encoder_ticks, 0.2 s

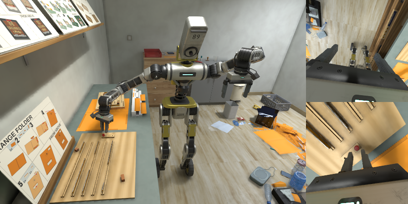R joints -24 56 36 95 -123 89 15, 304 -583 899, 15 -9 -98, -50 -87 0, 25. L joints 131 30 -110 81 -56 97 -133, 464 155 1226, 0 0 -100, 0 -100 0, 110. Torso joints 465. Base. Camera 1208 -337 1603, -87 7 -48, 8 100 2
1771,2685,2458,3132,650,3065,2219,25,3533,2384,792,2969,1409,3153,537,110,465,0,0,2048

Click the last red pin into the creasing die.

1801,2699,2418,3092,652,3042,2211,25,3533,2384,792,2968,1409,3153,537,110,465,0,0,2048
